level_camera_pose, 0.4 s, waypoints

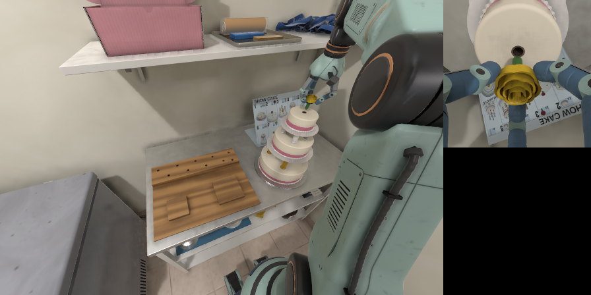R 335 261 522, 4 99 14, -71 -7 70, 35, tips 0 -25 146, 22 13 146, -23 13 146. Base. Head -21 45. Camera 683, 0 71 71, 100 0 0
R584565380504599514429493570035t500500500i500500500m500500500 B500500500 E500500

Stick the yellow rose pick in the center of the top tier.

R583572380504599514429493570021t500506498i491495496m508496498 B500501500
